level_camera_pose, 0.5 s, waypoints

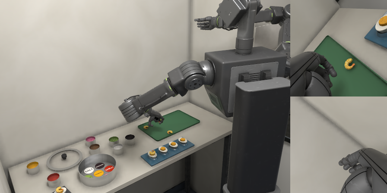R 273 216 1468, -94 2 34, 33 25 91, 81, tips 13 -10 103, 18 89 104, 3 90 105, -11 90 102, -24 88 86. L 22 796 1368, -2 100 4, -90 0 -44, 25, tips 13 -13 91, 13 -65 92, 5 -36 62, -8 -34 56, -18 -33 50. Base. Camera 871, -2 40 91, 100 6 0
R568554617406502534533525591081t500500500i500500500m500500500r500500500l500500500 L505699592498600504410500456025t500500500i500500500m500500500r500500500l500500500 B500500500

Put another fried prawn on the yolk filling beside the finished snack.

L510700627490597523408500461025r500500499
